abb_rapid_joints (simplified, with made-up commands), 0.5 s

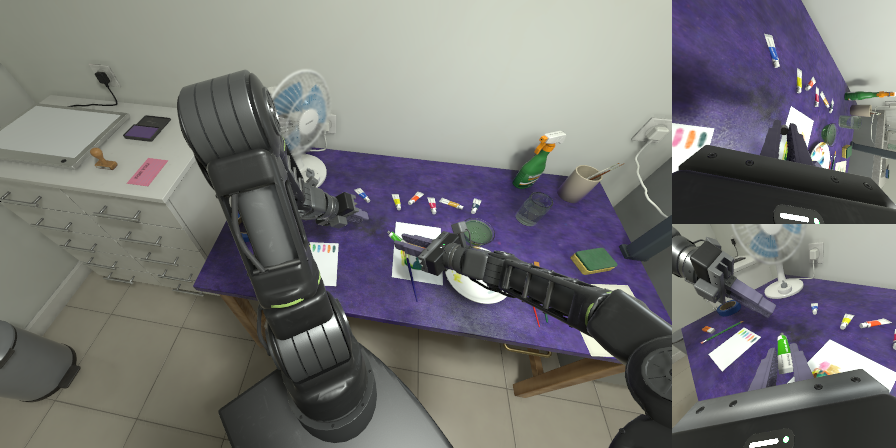R joints -22 67 13 87 62 31 53, 428 330 108, -14 85 -51, 99 16 -1, 23. L joints 76 8 13 135 84 33 95, 384 463 113, 71 -7 -70, 59 -48 65, 13. Torso joints 539. Camera 15 63 790, 35 50 -80, 82 -57 0
T_ROB_R: MoveAbsJ [-22.5,67.4,12.6,87.2,62.3,30.9,52.9], v10, fine, tool0;
T_ROB_R: g_MoveTo 22.9;
T_ROB_L: MoveAbsJ [76.4,7.5,13.0,134.7,84.0,33.0,94.8], v10, fine, tool0;
T_ROB_L: g_MoveTo 13.3;
Set_torso [539.2];

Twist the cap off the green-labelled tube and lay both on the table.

T_ROB_R: MoveAbsJ [-5.5,85.9,43.6,90.4,75.7,-5.9,21.8], v300, fine, tool0;
T_ROB_R: g_MoveTo 21.3;
T_ROB_L: MoveAbsJ [69.9,5.0,15.7,133.9,84.8,4.9,86.1], v150, fine, tool0;
T_ROB_L: g_MoveTo 11.9;
Set_torso [540.9];
